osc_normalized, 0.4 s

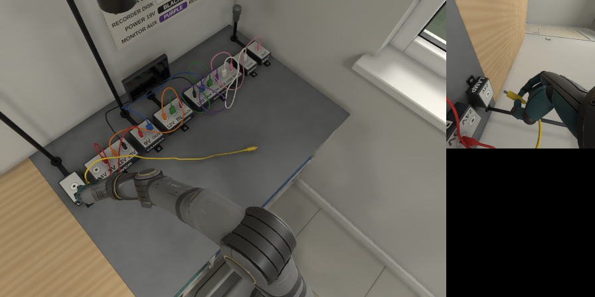R 612 147 940, 78 0 -62, 14 97 19, 2, tips 15 28 91, 16 47 92, 5 38 52. Base. Camera 218 87 1655, 29 -34 -90, -70 -71 5

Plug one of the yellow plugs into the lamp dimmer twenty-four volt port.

[0.308, 0.142, -0.208, -0.154, -0.121, 0.103, 1.00, 0.007, 0.044, -0.044, 0.014, -0.037, -0.047, 0.000, 0.000, 0.000, 0.000, 0.000, 0.000]
